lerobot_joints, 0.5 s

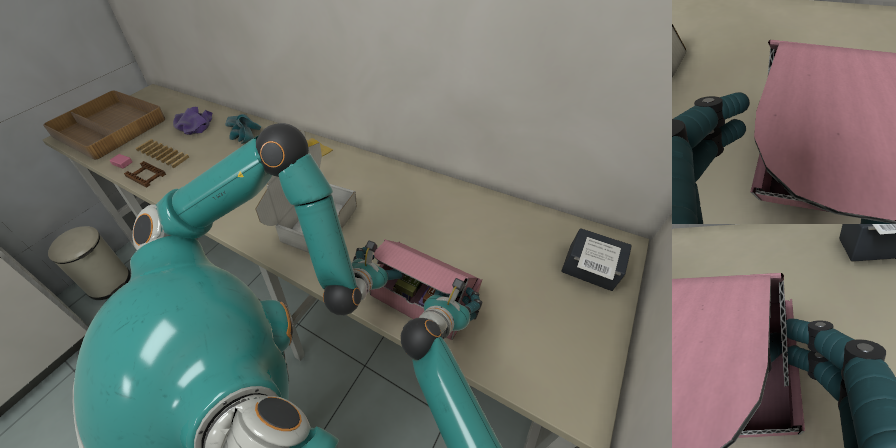R joints 63 73 -50 133 -156 60 -22, 548 -163 124, 83 27 -49, 32 -95 2, 0, tips 0 -7 145, 12 7 146, -12 7 145. L joints 149 11 -122 113 -102 82 65, 472 22 126, 77 40 -49, 45 -89 -2, 52, tips 0 33 145, 12 -34 146, -12 -38 146. Torso joints 439. Base. Camera 109 -436 855, 33 62 -71, 83 -55 -10
{"right_j1.pos": 63.3, "right_j2.pos": 72.6, "right_j3.pos": -49.9, "right_j4.pos": 133.0, "right_j5.pos": -156.3, "right_j6.pos": 60.1, "right_j7.pos": -21.5, "right_grip.pos": 0, "right_thumb_x.pos": 0.0, "right_thumb_y.pos": -7.0, "right_thumb_z.pos": 144.8, "right_index_x.pos": 11.5, "right_index_y.pos": 7.2, "right_index_z.pos": 145.8, "right_middle_x.pos": -11.5, "right_middle_y.pos": 7.0, "right_middle_z.pos": 145.1, "left_j1.pos": 148.9, "left_j2.pos": 10.8, "left_j3.pos": -121.9, "left_j4.pos": 113.3, "left_j5.pos": -102.3, "left_j6.pos": 82.3, "left_j7.pos": 64.8, "left_grip.pos": 41, "left_thumb_x.pos": 0.0, "left_thumb_y.pos": 33.2, "left_thumb_z.pos": 145.4, "left_index_x.pos": 11.5, "left_index_y.pos": -34.0, "left_index_z.pos": 146.4, "left_middle_x.pos": -11.5, "left_middle_y.pos": -37.8, "left_middle_z.pos": 146.1, "t1.pos": 438.6, "forward.pos": 0.0, "left.pos": 0.0, "turn_left.pos": 0.0}

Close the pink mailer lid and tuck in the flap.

{"right_j1.pos": 63.1, "right_j2.pos": 72.5, "right_j3.pos": -49.8, "right_j4.pos": 133.0, "right_j5.pos": -156.8, "right_j6.pos": 59.9, "right_j7.pos": -21.3, "right_grip.pos": 0, "right_thumb_x.pos": 0.0, "right_thumb_y.pos": 15.0, "right_thumb_z.pos": 131.8, "right_index_x.pos": 11.5, "right_index_y.pos": -10.8, "right_index_z.pos": 136.8, "right_middle_x.pos": -11.5, "right_middle_y.pos": -6.5, "right_middle_z.pos": 139.6, "left_j1.pos": 149.6, "left_j2.pos": 12.8, "left_j3.pos": -118.5, "left_j4.pos": 114.7, "left_j5.pos": -99.0, "left_j6.pos": 81.4, "left_j7.pos": 62.8, "left_grip.pos": 40, "left_thumb_x.pos": 0.0, "left_thumb_y.pos": 33.9, "left_thumb_z.pos": 145.7, "left_index_x.pos": 11.5, "left_index_y.pos": -33.9, "left_index_z.pos": 146.6, "left_middle_x.pos": -11.5, "left_middle_y.pos": -33.2, "left_middle_z.pos": 146.7, "t1.pos": 438.5, "forward.pos": 0.0, "left.pos": 0.0, "turn_left.pos": 0.0}
